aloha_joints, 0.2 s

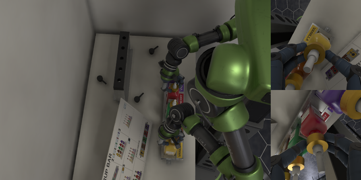R joints -38 -31 123 23 -63 166, 201 -34 194, -28 8 -96, -59 -80 11, 31, tips 0 -24 145, 12 24 146, -12 25 146. L joints -37 -49 131 -32 -84 -103, 146 224 192, -22 3 -97, 76 63 -15, 31, tips 0 24 145, 12 -25 147, -12 -23 146. Torso joints 837. Base. Camera 176 617 1548, 13 -39 -91, -96 -29 -1
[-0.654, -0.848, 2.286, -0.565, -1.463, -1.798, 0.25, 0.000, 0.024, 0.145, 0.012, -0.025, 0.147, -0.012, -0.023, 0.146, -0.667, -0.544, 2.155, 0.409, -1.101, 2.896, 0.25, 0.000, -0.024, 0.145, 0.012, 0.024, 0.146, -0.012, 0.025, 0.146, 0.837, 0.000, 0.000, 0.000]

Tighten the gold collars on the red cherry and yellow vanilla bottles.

[-0.648, -0.847, 2.285, -0.564, -1.461, -1.799, 0.13, 0.000, 0.018, 0.144, 0.012, -0.019, 0.145, -0.012, -0.020, 0.145, -0.665, -0.545, 2.155, 0.412, -1.096, 2.889, 0.13, 0.000, -0.020, 0.144, 0.012, 0.021, 0.145, -0.012, 0.020, 0.146, 0.837, 0.000, 0.000, 0.000]
